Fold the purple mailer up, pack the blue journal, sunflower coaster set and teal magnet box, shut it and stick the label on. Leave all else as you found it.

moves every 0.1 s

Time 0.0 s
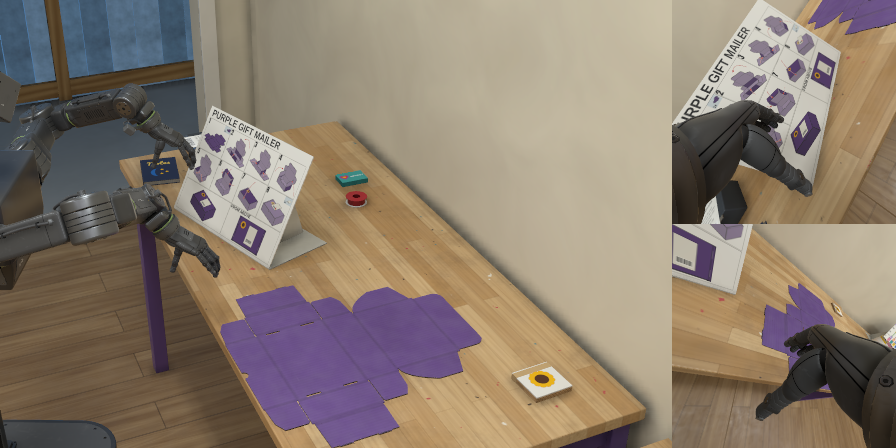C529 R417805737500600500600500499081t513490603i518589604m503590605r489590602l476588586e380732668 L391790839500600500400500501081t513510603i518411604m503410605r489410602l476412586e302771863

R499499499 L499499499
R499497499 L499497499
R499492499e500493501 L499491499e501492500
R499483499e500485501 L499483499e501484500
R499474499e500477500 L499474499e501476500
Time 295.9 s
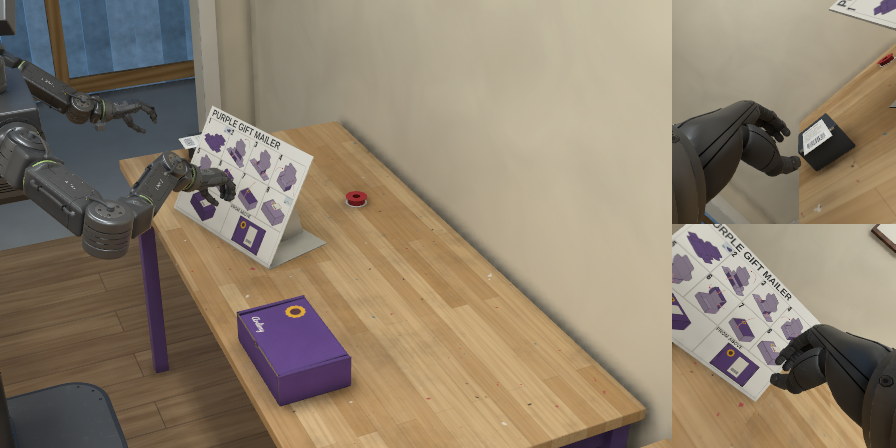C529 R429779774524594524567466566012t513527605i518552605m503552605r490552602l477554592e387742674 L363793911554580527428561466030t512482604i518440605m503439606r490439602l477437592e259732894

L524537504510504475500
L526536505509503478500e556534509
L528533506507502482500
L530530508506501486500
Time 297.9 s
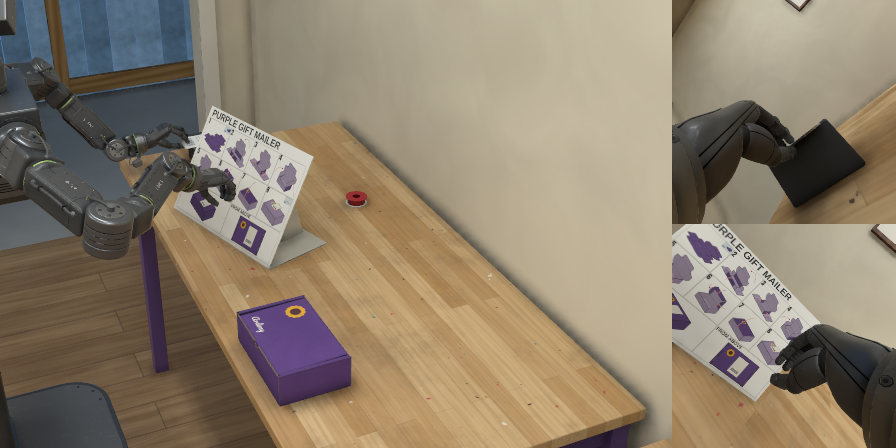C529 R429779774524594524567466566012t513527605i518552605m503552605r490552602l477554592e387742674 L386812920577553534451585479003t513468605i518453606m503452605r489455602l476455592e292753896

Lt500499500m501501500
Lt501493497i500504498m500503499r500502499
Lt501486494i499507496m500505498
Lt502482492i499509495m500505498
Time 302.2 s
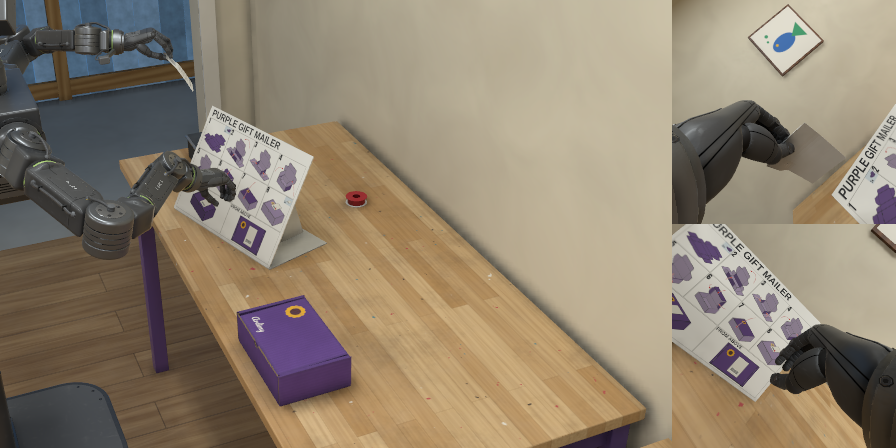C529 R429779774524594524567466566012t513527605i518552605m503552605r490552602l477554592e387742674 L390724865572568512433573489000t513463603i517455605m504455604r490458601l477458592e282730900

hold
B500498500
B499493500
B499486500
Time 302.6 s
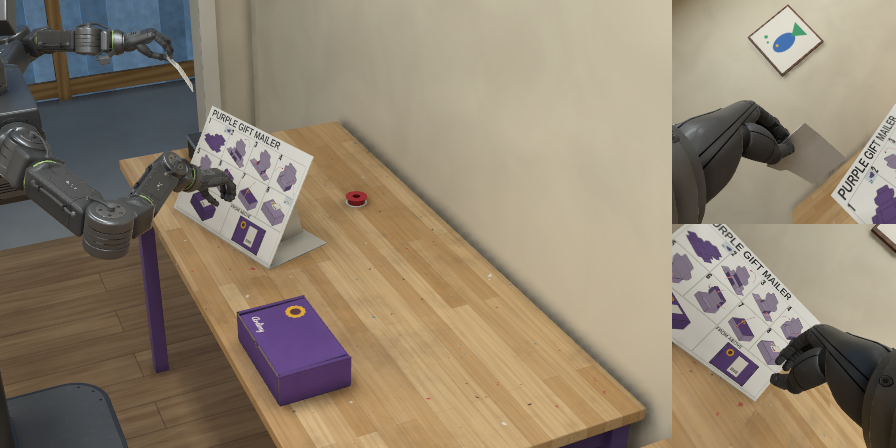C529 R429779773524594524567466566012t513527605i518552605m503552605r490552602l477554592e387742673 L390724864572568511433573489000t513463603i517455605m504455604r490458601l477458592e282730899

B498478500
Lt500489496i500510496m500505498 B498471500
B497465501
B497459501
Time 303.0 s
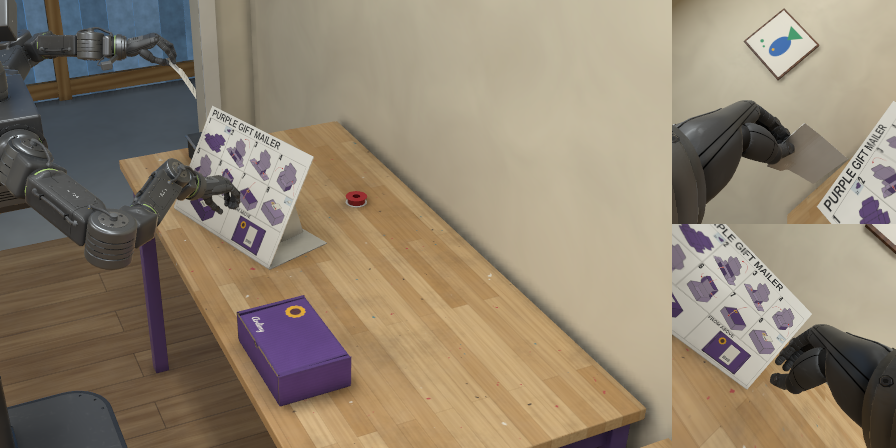C529 R433779762524594524567466566012t513527605i518552605m503552605r490552602l477554592e391742662 L394724853572568512433573489000t513464604i518456605m504455605r490458601l477458592e286730888

B496453501
B496448500
B496444500
B496439500
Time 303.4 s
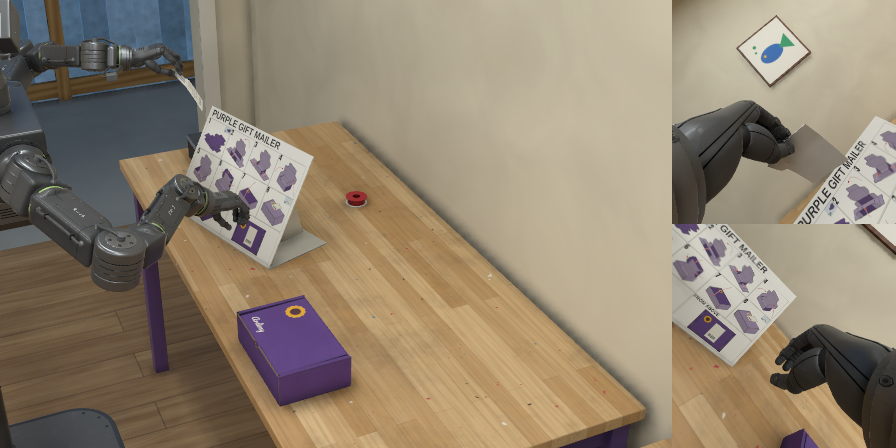C529 R440779743524594524567466566012t513527605i518552605m503552605r490552602l477554592e398742642 L401724833572568512433573489000t513464604i518456605m504455605r490458601l477458592e293730868

B495435501
B494432501
B494430501
B494428500
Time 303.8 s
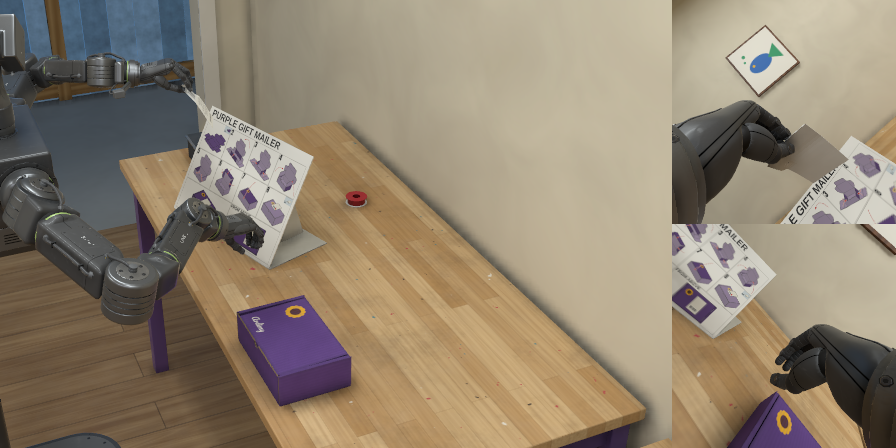C529 R450779716524594524567466566012t513527605i518552605m503552605r490552602l477554592e408742616 L410724807572568512433573489000t513464604i518456605m504455605r490458601l477458592e302730841

B495427500
B495427501
B494427501
B494428501
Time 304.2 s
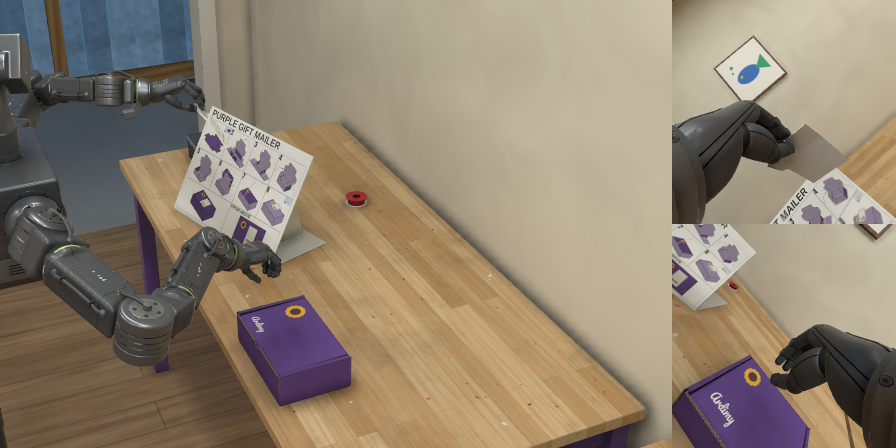C529 R461779688524594524567466566012t513527605i518552605m503552605r490552602l477554592e419742587 L421724778572568512433573489000t513464604i518456605m504455605r490458601l477458592e313730813

B494430500
B495433500
B495435501
Lt501489495m500506496 B495439501
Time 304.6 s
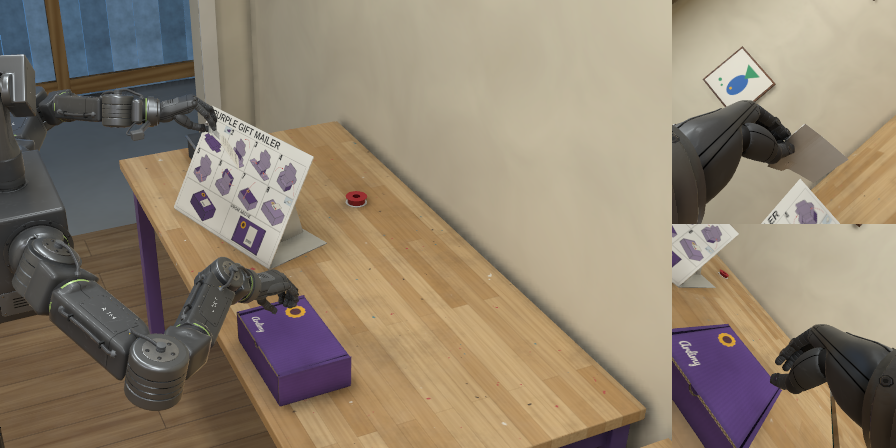C529 R471779661524594524567466566012t513527605i518552605m503552605r490552602l477554592e429742561 L431724751572568512433573489000t513464604i518456605m504455605r490458601l477458592e323730786

B495443501
B496448500
B497453500
B497459500
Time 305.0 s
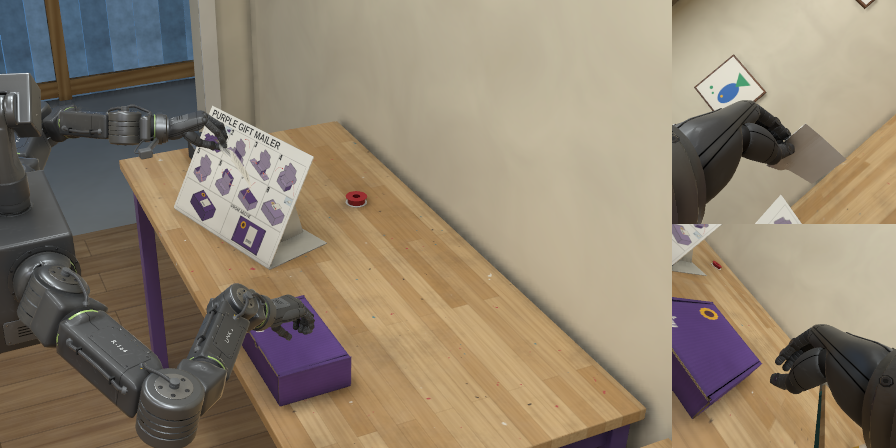C529 R479779640524594524567466566012t513527605i518552605m503552605r490552602l477554592e437742540 L438724730572568512433573489000t513464603i518456605m503456604r490458601l477458592e330730765

B497465500
B498472500
B498479500
B499486501
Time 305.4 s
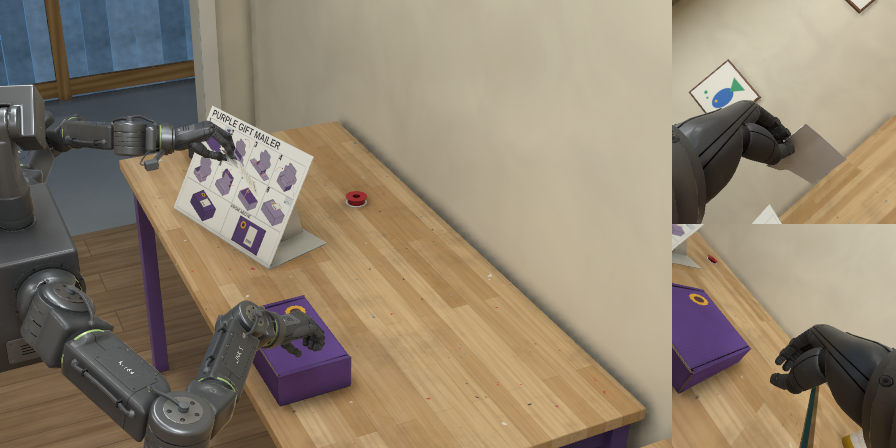C529 R483779628524594524567466566012t513527605i518552605m503552605r490552602l477554592e441742528 L443724718572568512433573489000t513464603i518456605m503456604r490458601l477458592e334730753

B499492501
hold
hold
hold
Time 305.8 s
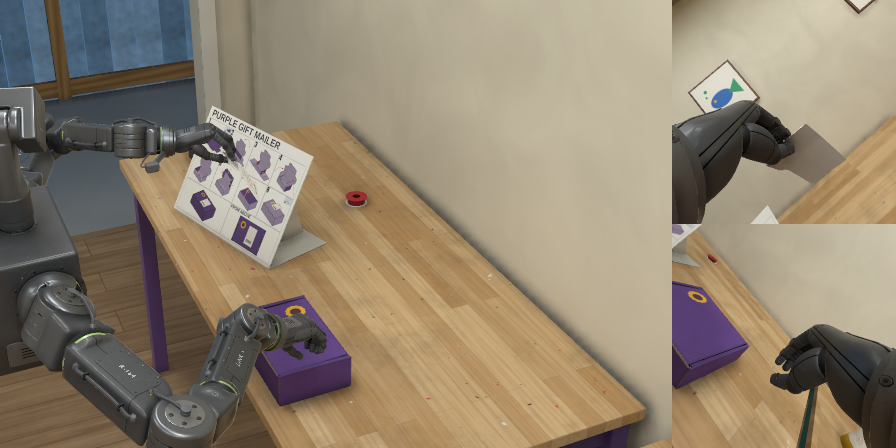C529 R483779627524594524567466566012t513527605i518552605m503552605r490552602l477554592e442742526 L443724717572568512433573488000t513464603i518456605m503456604r490458601l477458592e335730751

hold
hold
R500500500 L501502497
R503500507497497502500 L509518487501497498500
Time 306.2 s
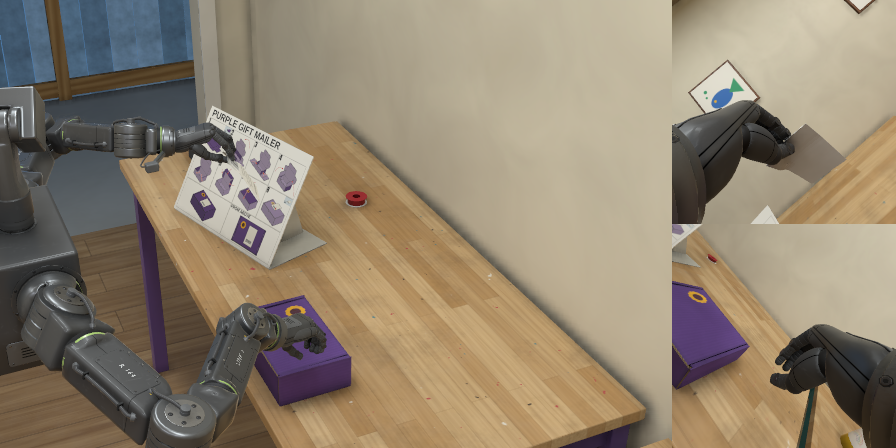C529 R483779627524594524567466566012t513527605i518552605m503552605r490552602l477554592e442742526 L443724717572568512433573488000t513464603i518456605m503456604r490458601l477458592e335730751

R507501515495494504500 L518535474501494497500
R511502522493491505500 L527549464501492495500
R513503524492490506500 L531555458501491494500
R513502525492489506500 L532558455502490494500e574549480
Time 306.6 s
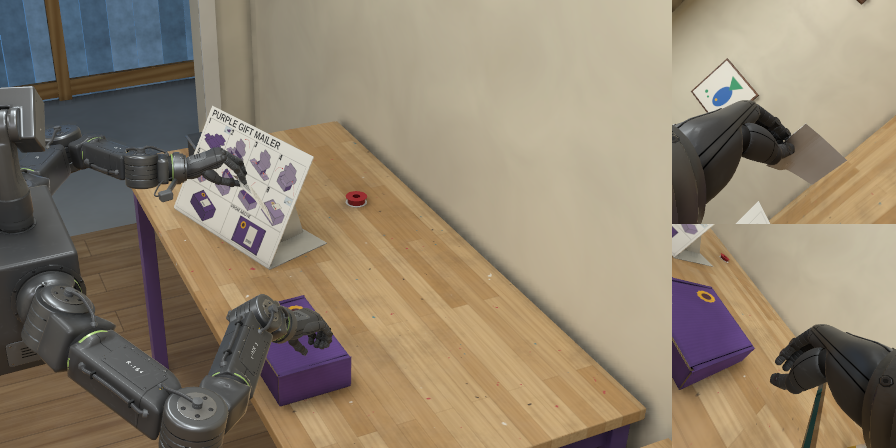C529 R486780632518596520563474573012t513527605i518552605m503552605r490552602l477554592e447743532 L451737709573565518436576485000t513464603i518456605m503456604r490458601l477458592e350738751

R511502525491489506500 L530558454502490493500
R510501526491489506500 L530558453502490493500m500505498e562569459
R511501526491489506500 L530558453502490493500e548587446
R512501527492489506500 L530560454501490494500e535593434
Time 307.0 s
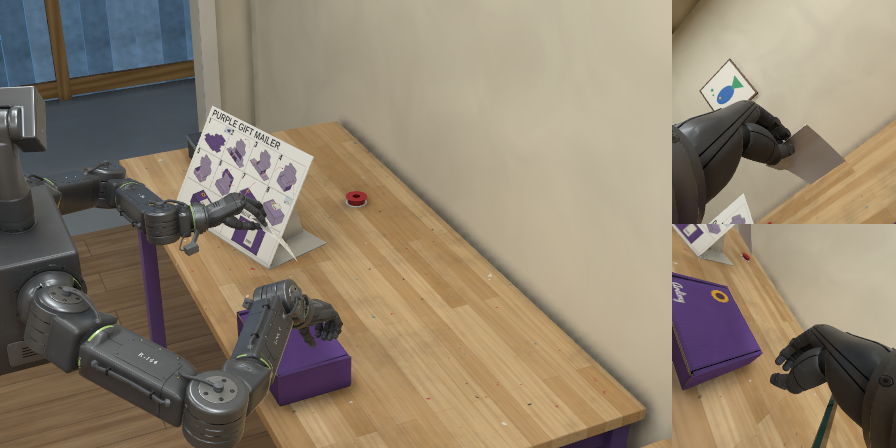C529 R489781639511599513556484581012t513527605i518552605m503552605r490552602l477554592e454743542 L460752697575561526442580481000t513464603i518456605m503456604r490458601l477458592e371757741

R512502526492489506500 L530560455501490494500e523590426
R511502526492489506500 L530560456502490494500e513580420
R510502525492490506500 L529557458502490494500e506567419
R507501519494493504500 L520543469502493496500e502546438
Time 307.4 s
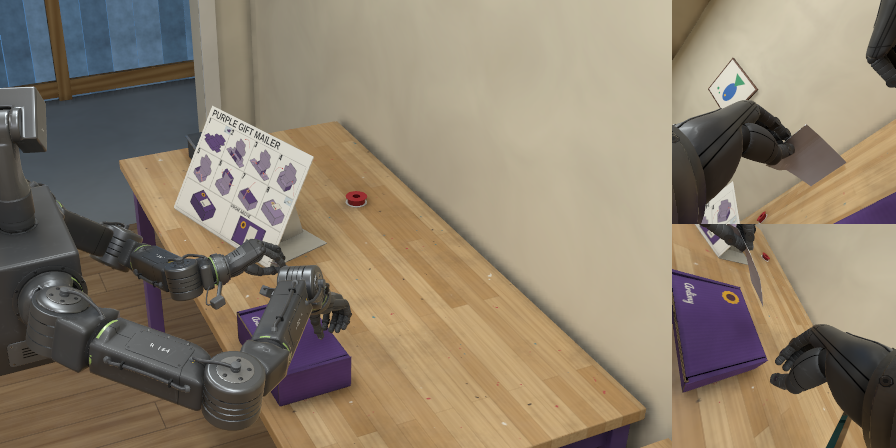C529 R493782648502600503546496589012t513527605i518552605m503552605r490552602l477554592e459742554 L471773683575555536451584476000t513464603i518456605m503456604r490458601l477458592e377783718

L511526481
hold
hold
hold
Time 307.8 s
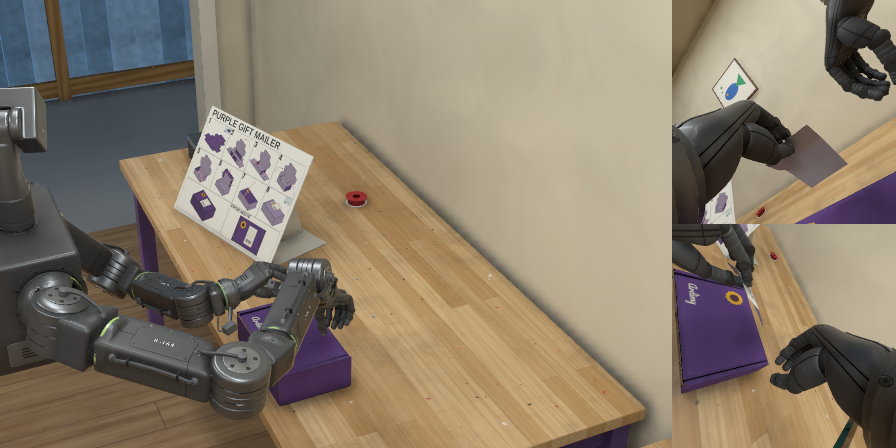C529 R494783650500600500543500590012t513527605i518552605m503552605r490552602l477554592e460742558 L474779678575553540453585475000t513464603i518456605m503456604r490458601l477458592e377790709

hold
hold
hold
R498499501 L499498501
R498498501 L498498502
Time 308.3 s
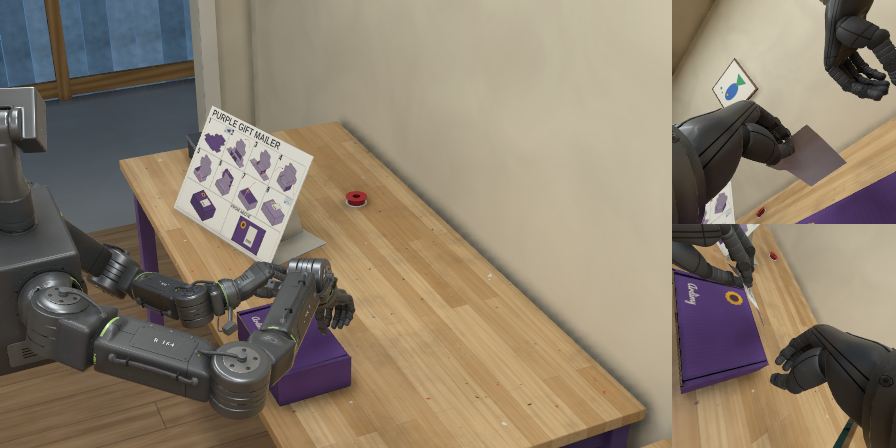C529 R494783650500600500543500590012t513527605i518552605m503552605r490552602l477554592e460742558 L475779678575553540453585475000t513464603i518456605m503456604r490458601l477458592e377790709

hold
Lt502488496i498510496
hold
hold
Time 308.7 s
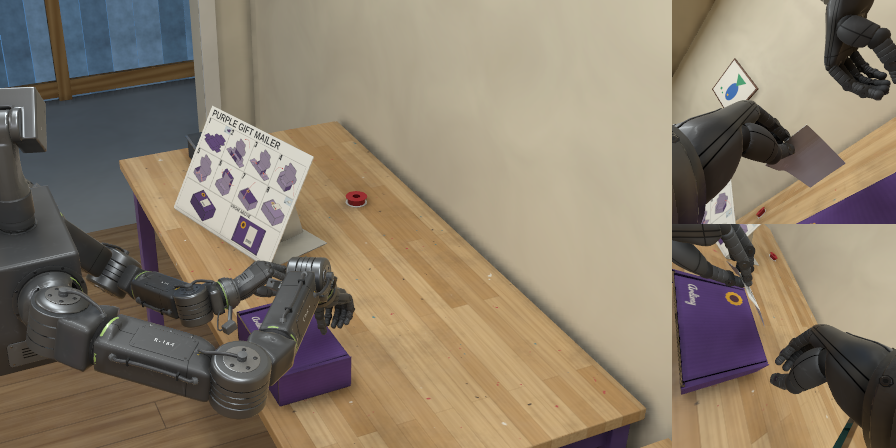C529 R494782650500600500543500590012t513527605i518552605m503552605r490552602l477554592e460742558 L474779679575553540453585475000t512465604i517456605m503456604r490458601l477458592e377789709

L501512499t502487495i500511495l500501500e493508491
L502524499500501500500e486516483
L502531499e482520479
R498500502500499500500 L500530500e484516483
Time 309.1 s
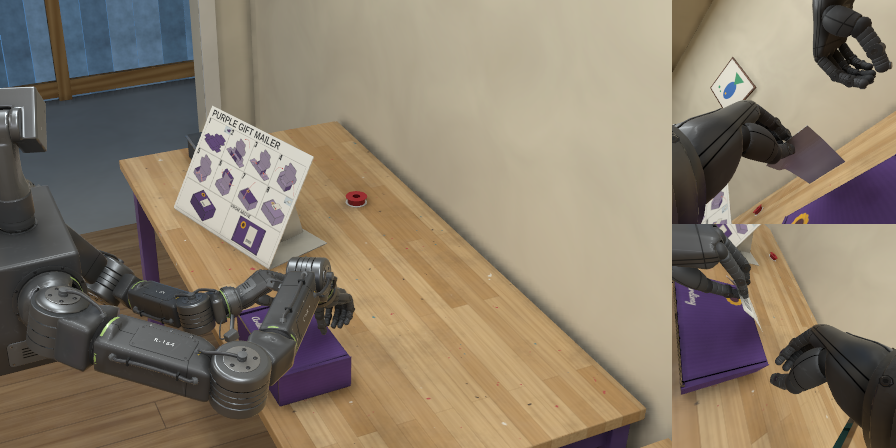C529 R494782650500600500543500590012t513527605i518552605m503552605r490552602l477554592e460742558 L475785678575553539453585476000t513465604i519457605m503456604r490458601l477458592e374793705

R496504510500497500500 L495526498
R493509521500494500500 L490524496
R489516536500491500500 L485522494
R487523547500489500500 L483521493
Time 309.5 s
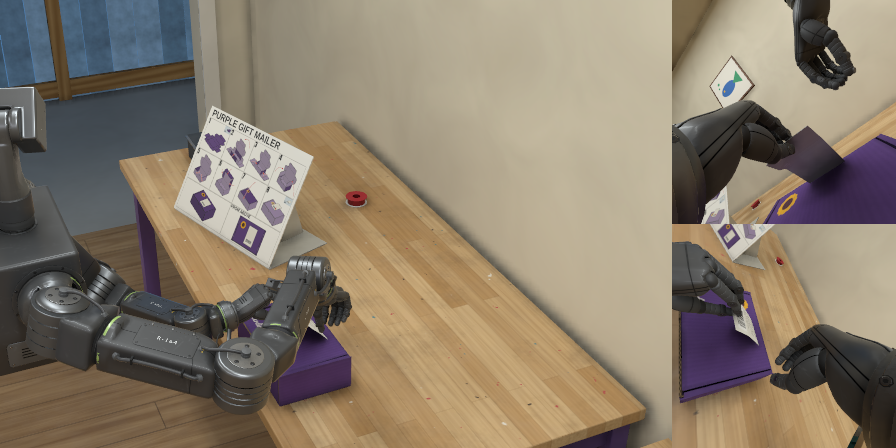C529 R492785657500600500537500593012t513527605i518552605m503552605r490552602l477554592e461743563 L473793677575553539453585476000t513465604i519457605m503456604r490458601l477458592e370796702

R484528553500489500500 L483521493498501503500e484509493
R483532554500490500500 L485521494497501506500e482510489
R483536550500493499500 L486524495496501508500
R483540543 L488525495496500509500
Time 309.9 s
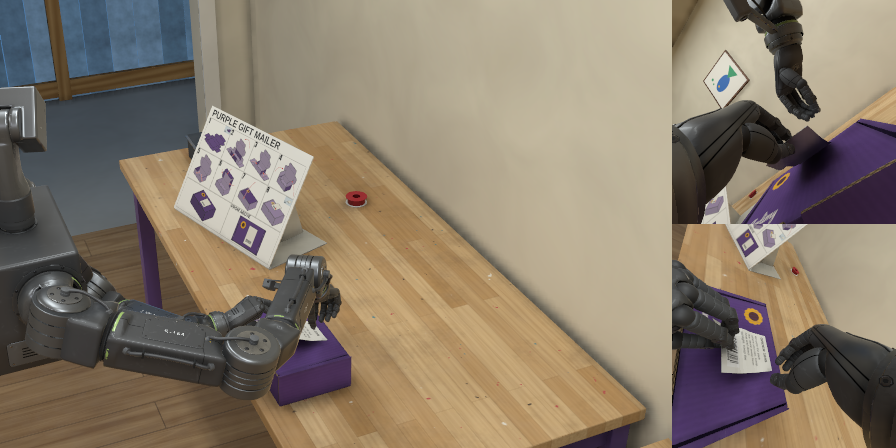C529 R487796673499600499527501596012t513527605i518552605m503552605r490552602l477554592e462748577 L468800675573558536448581474000t513465604i519457605m503456604r490458601l477458592e364799700

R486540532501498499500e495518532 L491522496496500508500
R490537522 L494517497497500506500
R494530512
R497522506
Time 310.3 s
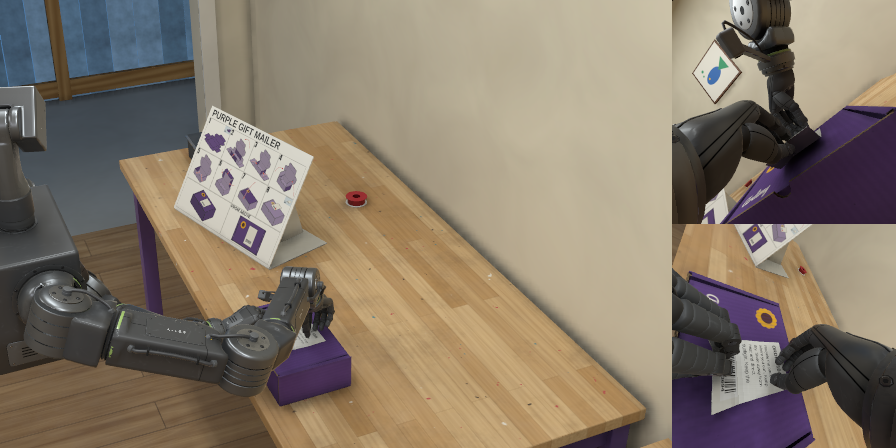C529 R484807680500600500526500596012t513527605i518552605m503552605r490552602l477554592e460753585 L467805674569564535443577471000t513465604i519457605m503456604r490458601l477458592e362800698

R498514502 L498501499
Lt501490496i498508496
L500499500t500496499i499503499m500501499
R499504499 Lt500501500i500499500m500499500r500499500l500499500
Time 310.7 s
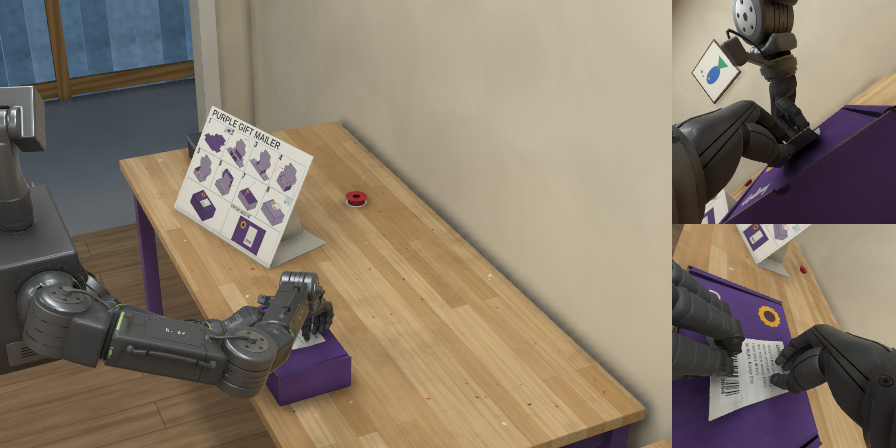C529 R484808680500600501526499596012t513527605i518552605m503552605r490552602l477554592e460755586 L466806674569564534443577471000t512466604i518457605m503456604r490458601l477458592e362800698

Lt500501500i501498500m500498500r500498500l500498500
L498499500t501500500i501500500m501500500r500499500l500499500
L494499498t501500500i501500500m500499500r500499500l500499500
L488498495t500504500i500497500m500496500r500496500l500496500
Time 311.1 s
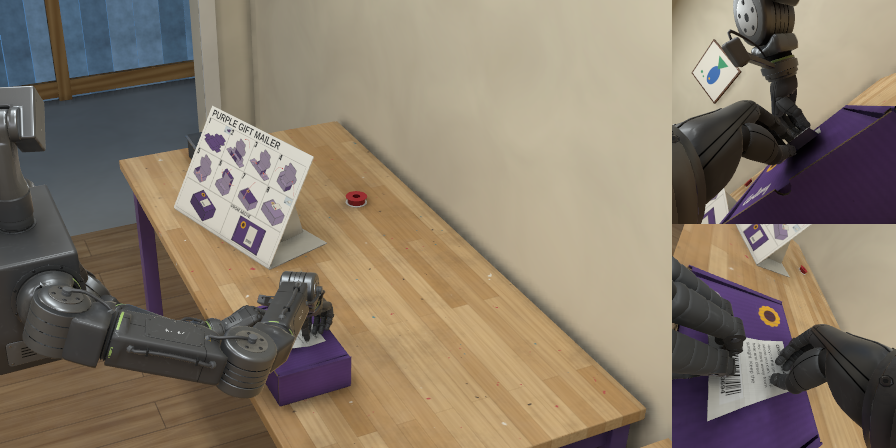C529 R484808680500600501526500596012t513527605i518552605m503552605r490552602l477554592e460755586 L466805674569564534443577471000t513467605i519455605m503454604r490457601l477457592e362800698

L482498492t500508500i500493500m500493501r500492501l499490500
L477498490t499509500i499492500r500492501l500489500e483506495
Rt499499500 L480497492t499508499i499495500r499494501e485506494
Lt499506499
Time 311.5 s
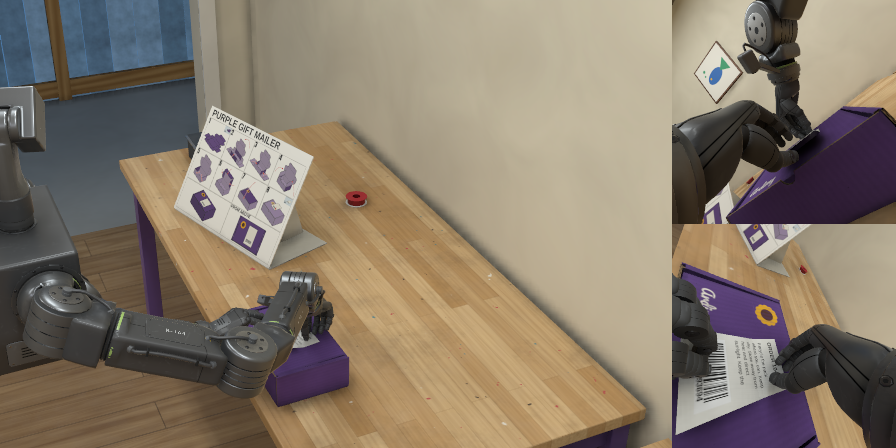C529 R484808680500600501526499596011t514528604i518551605m503551605r490552602l477554592e460755586 L460805671569564534443577471015t513476604i518448605m503448605r490448602l477446592e358802697

Rt497499500m500501501 Lt499500500
Lt500498501
Ri500500501
hold
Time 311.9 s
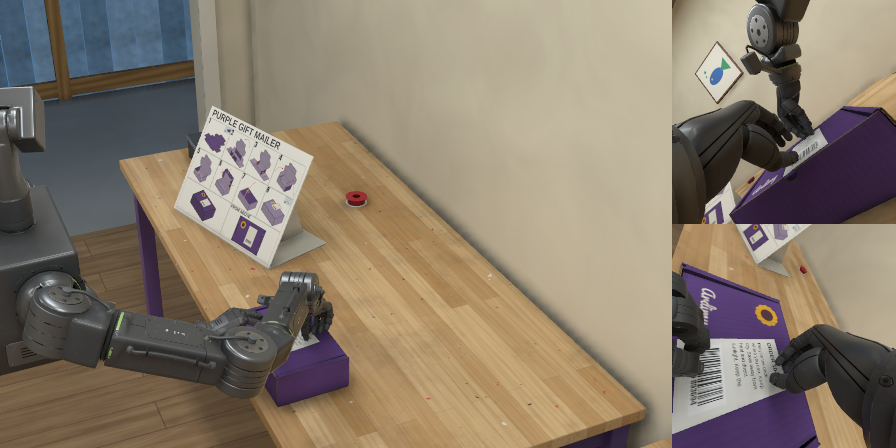C529 R484808680500600501526499596011t514527604i518551605m503551605r490552602l477554592e460755586 L460805671569564534443577471015t512475605i518448605m503448605r489447602l477445592e356802696

Rt497499500i500501501 Lt500499500
hold
L500500499
Rm500502501
Rt499499500i500502500
Ri500503500
Rt500499500
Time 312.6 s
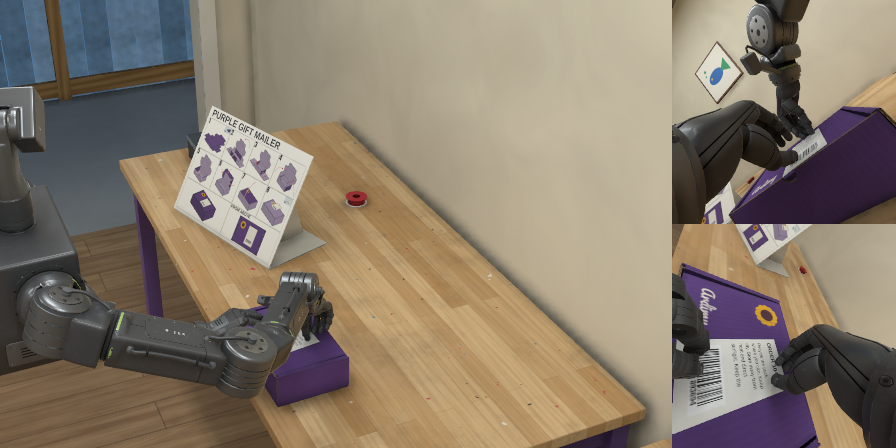C529 R484808680500600501526499596012t512527604i518551605m504551605r490552602l477554592e460755586 L460805671569564534443577471014t513474605i518448605m503448605r489447602l477445592e356802696

hold
Rm499503501
hold
L495494507
Rt501499500i500502501 L488484520
L486480530497502505500
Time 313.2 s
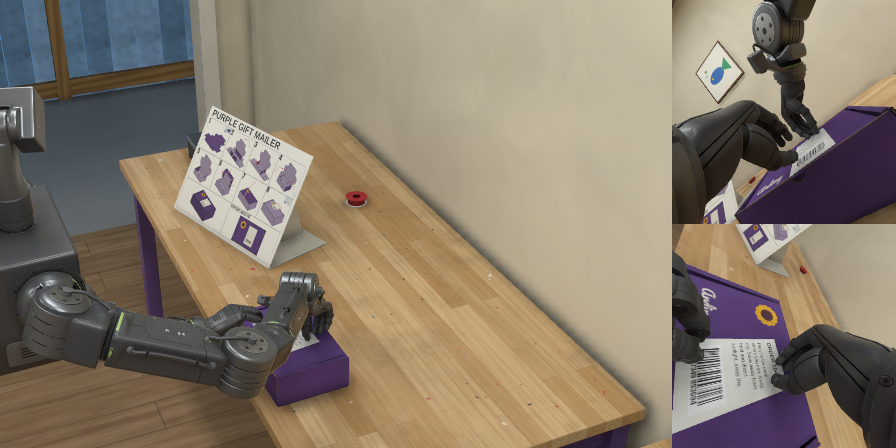C529 R484808680500600501526499596012t512527604i518552605m503552605r490552602l477554592e460755586 L458803674569564534443577471014t513474605i518448605m503448605r489447602l477445592e355802698

L492484534493504512500
L501492532486508523500e506484536
L508497528479512534500e521476540
Rt500501501m500502502 L511500524474516541500e533470542
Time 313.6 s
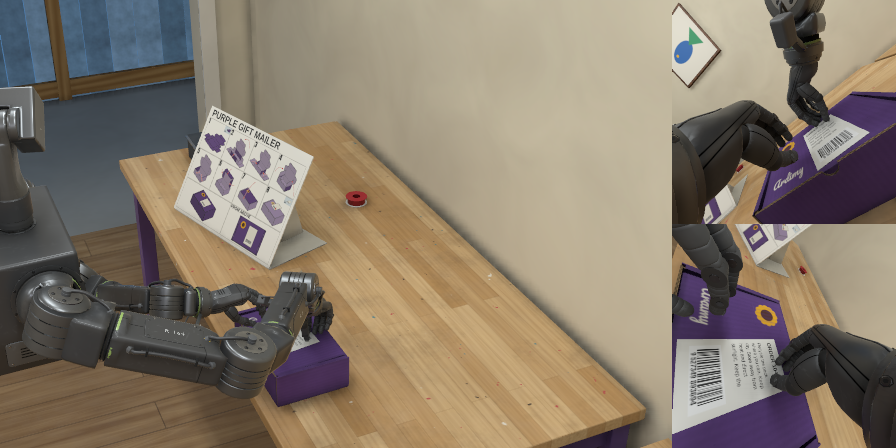C529 R484808680500600501526499596013t512526604i517551605m503552605r490552602l477554592e460755586 L457801682557579522428561466014t513474605i518448605m503448605r489447602l477445592e355798708

Rt500503500i500499500m501500501 L512501519471518545500e540466538
Rt501508498i500496499m501498500 L510502514473517541500e540466532
Rt501508497 L508503509477514533500e534468527
Rt500505498i500498499 L505507505484509523500e523473522
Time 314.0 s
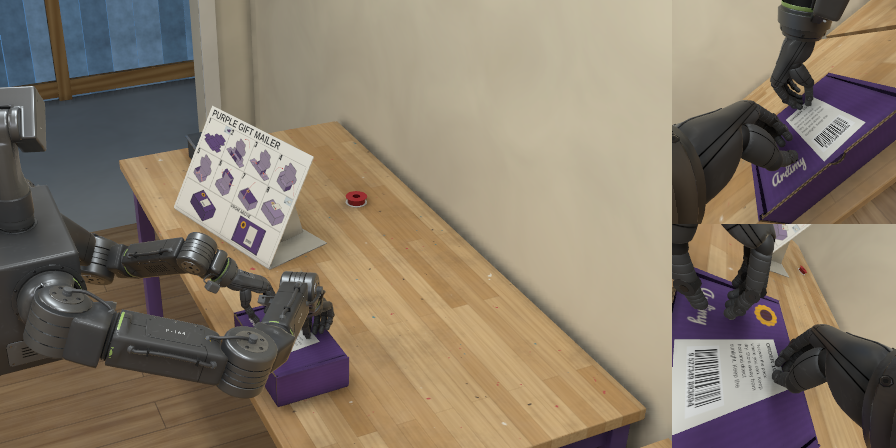C529 R484809681500600501526499596004t513533603i518549605m504550605r490552602l477554592e460755586 L460803687516598486405511471014t512474605i518448605m503448605r489447602l477445592e366788719

R498503498t499495502i500503501m500502501 L502514502e512480518
L500519501e504487513
Rt500495502i500504501 L500519500
R496503497t500496501m499502501 L499516500
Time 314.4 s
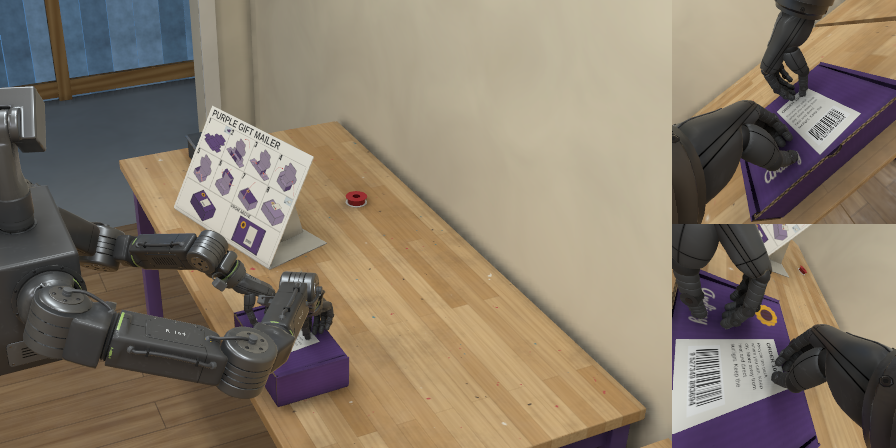C529 R484808680500600501526499596008t513530604i517550605m504551605r490552602l477554592e460755586 L460809687507598481404502473014t512474605i518448605m503448605r489447602l477445592e368783724

R492503495i500504501m499502501 L499510500
R485504490t500495501
R478504485 Lm500499501
R472504482499499500500t500498500 Lr500499501
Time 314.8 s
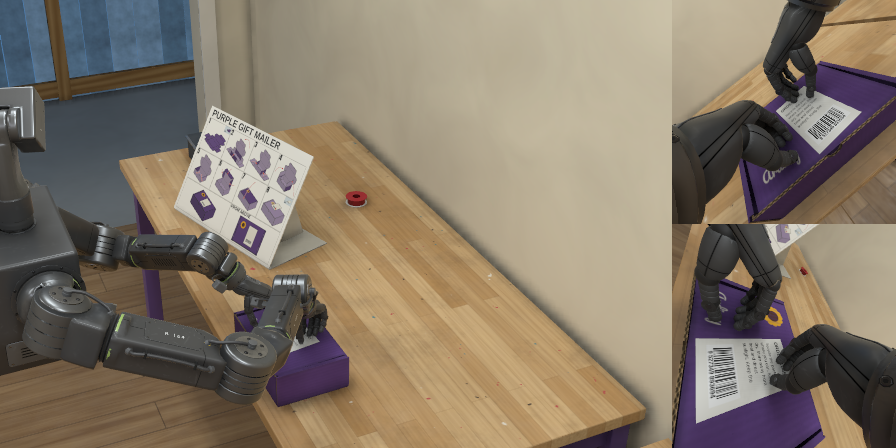C529 R481808678501600501526499596015t512526605i517554606m503553606r490552602l477554592e460756583 L460809687508598481404503473013t512474605i518448605m503449604r489448602l477445592e368783724

R466505479t500501500i501499500 Lm500498501
R463505478i501498500m501500500 Lr500498501
R462505478499499501500i501497500e497503474 L499506500499500501500
R463504481i500497499e497502479 Lm500498502
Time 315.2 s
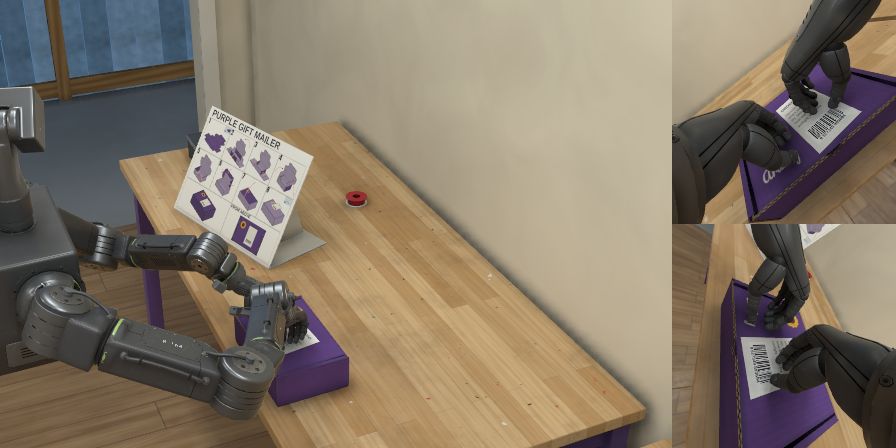C529 R470809671501600501526498597014t512527605i518554606m504553606r490552602l477554592e459757575 L460809688508598481404503473014t512474605i518448605m504448604r490448601l477445592e368783724

R466504485i500496499m500499500
R471504494 Lm499497502
R476503507 Lr500497502
R485502516t501498500i500501500
